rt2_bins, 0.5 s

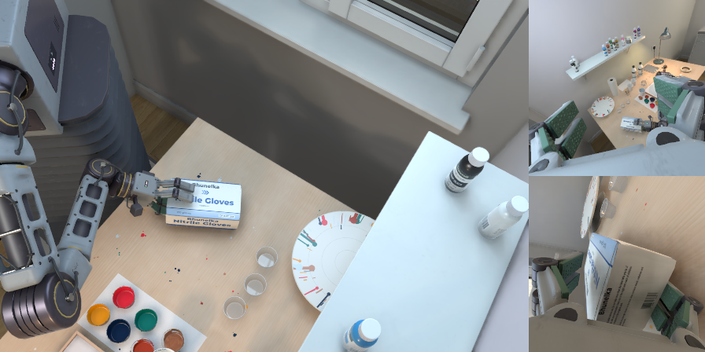R 356 -249 59, 88 -15 -46, -45 6 -89, 106. L 344 22 803, 24 -87 -44, -96 -29 4, 112. Camera 453 -804 1264, 9 45 -89, 99 -11 5

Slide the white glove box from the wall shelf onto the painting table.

0 126 129 118 140 183 132 15 128 128 128 128 128 128 0
